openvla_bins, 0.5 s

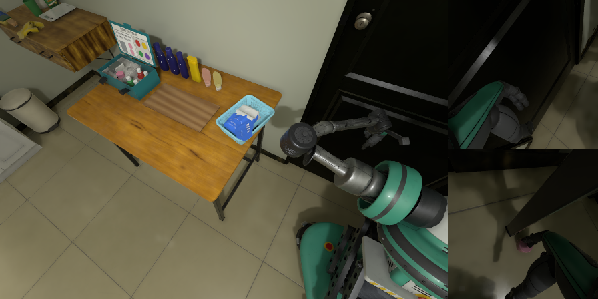R 1118 692 1201, -31 46 83, 95 17 26, 96, tips 15 -12 123, 24 106 124, 6 105 126, -10 40 66, -22 39 59. L 644 -20 926, -5 60 80, -84 41 -36, 29, tips 15 -24 124, 24 -69 126, 7 -68 125, -10 -40 66, -21 -39 60. Base. Camera 1528, -7 -51 -86

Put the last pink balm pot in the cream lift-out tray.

124 128 128 128 128 128 255 128 128 128 128 128 128 129 129 128 128 128 128 128 128 128 128 128 128 128 128 128 76 128 128 128 128 128 128 128 128 128 128 128 128 128 128 128 128 128 128
